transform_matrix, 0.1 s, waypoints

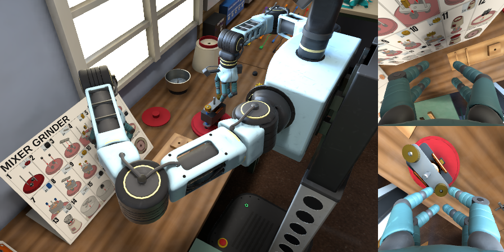R 322 -98 136, 0 0 -100, 76 -65 0, 26, tips 19 -22 131, 19 21 130, -19 10 128, -19 -11 127. L 426 358 200, -1 0 -100, -23 -97 0, 43, tips 19 30 131, 19 -30 131, -19 -29 131, -19 30 131. Base. Camera -68 674 815, 42 -57 -70, -81 -58 0
right matrix: 0.655 0.756 0.004 0.322 0.756 -0.655 0.002 -0.098 0.004 0.001 -1.000 0.136; gripper: 0.026; thumb: 0.019 -0.022 0.131; index: 0.019 0.021 0.130; middle: -0.019 0.010 0.128; ring: -0.019 -0.011 0.127
left matrix: 0.973 -0.232 -0.009 0.426 -0.232 -0.973 -0.001 0.358 -0.009 0.003 -1.000 0.200; gripper: 0.043; thumb: 0.019 0.030 0.131; index: 0.019 -0.030 0.131; middle: -0.019 -0.029 0.131; ring: -0.019 0.030 0.131
base: 0.000 0.000 0.000

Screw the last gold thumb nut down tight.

right matrix: -0.374 0.927 0.004 0.341 0.927 0.374 0.003 -0.101 0.001 0.005 -1.000 0.135; gripper: 0.028; index: 0.019 0.022 0.130; middle: -0.019 0.021 0.130; ring: -0.019 -0.021 0.131
left matrix: 0.970 -0.241 -0.006 0.426 -0.241 -0.970 0.005 0.358 -0.007 -0.003 -1.000 0.201; ring: -0.019 0.029 0.131
base: 0.000 0.001 0.000
